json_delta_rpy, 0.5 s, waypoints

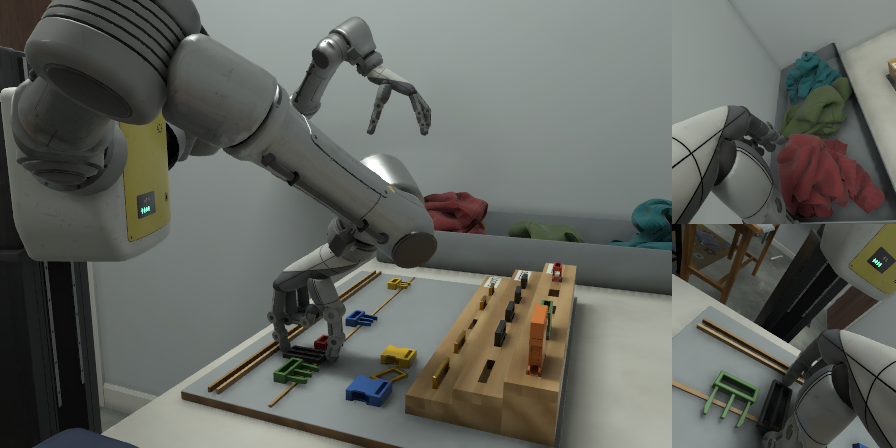R 429 -298 29, 3 -2 -100, -86 51 -4, 37, tips 13 14 134, 16 87 135, 7 47 80, -11 43 71. L 591 325 294, 0 0 -100, -100 0 0, 104, tips 9 10 133, 25 -112 135, 6 -113 135, -11 -113 131. Base. Camera 490 -987 329, -3 98 -19, 100 3 0

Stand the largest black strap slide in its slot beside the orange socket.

{"right": {"position": {"x": -9.8, "y": 3.6, "z": 22.1}, "rotation": {"roll": 0.5, "pitch": 0.5, "yaw": 7.0}, "grip": 0.20, "thumb": {"thumb_x": 0.0, "thumb_y": 7.3, "thumb_z": -0.8}, "index": {"index_x": 0.4, "index_y": -8.3, "index_z": 0.0}, "middle": {"middle_x": 0.0, "middle_y": 0.1, "middle_z": -6.4}, "ring": {"ring_x": 0.0, "ring_y": 0.1, "ring_z": -5.7}}, "left": {"position": {"x": 0.0, "y": -0.3, "z": 0.1}}}
